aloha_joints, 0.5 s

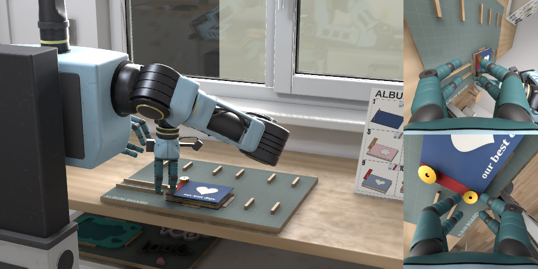R joints 46 48 -68 132 -116 96 46, 317 -118 858, -3 7 -100, -86 -50 -1, 31, tips 18 -24 131, 19 24 131, -19 23 131, -19 -23 131. L joints 43 47 -58 112 -88 54 -45, 427 13 916, 3 -78 -62, -3 -62 78, 31, tips 19 23 131, 19 -24 131, -19 -24 131, -19 24 131. Torso joints 687. Base. Camera -1130 -885 1513, 87 40 -30, 41 -91 -1
[0.755, 0.814, -1.012, 1.952, -1.540, 0.941, -0.790, 0.28, 0.019, 0.023, 0.131, 0.019, -0.024, 0.131, -0.019, -0.024, 0.131, -0.019, 0.024, 0.131, 0.810, 0.830, -1.183, 2.302, -2.032, 1.678, 0.806, 0.28, 0.018, -0.024, 0.131, 0.019, 0.024, 0.131, -0.019, 0.023, 0.131, -0.019, -0.023, 0.131, 0.687, 0.000, 0.000, 0.000]

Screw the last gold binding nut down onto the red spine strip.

[0.755, 0.814, -1.012, 1.953, -1.541, 0.941, -0.790, 0.28, 0.019, 0.024, 0.131, 0.019, -0.024, 0.132, -0.019, -0.024, 0.131, -0.019, 0.024, 0.131, 0.954, 0.868, -1.323, 2.304, -1.953, 1.682, -0.435, 0.28, 0.018, -0.024, 0.132, 0.019, 0.024, 0.130, -0.019, 0.023, 0.131, -0.019, -0.023, 0.131, 0.687, 0.000, 0.000, 0.000]
